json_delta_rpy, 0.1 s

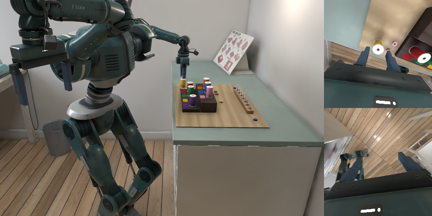R 340 -486 338, 0 0 -100, 0 -100 0, 110. L 96 554 85, 0 0 -100, 70 -72 0, 47. Base. Camera 934 -822 568, -54 74 -40, 81 59 0

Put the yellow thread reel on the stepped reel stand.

{"left": {"position": {"x": 0.0, "y": 0.2, "z": -6.0}}}
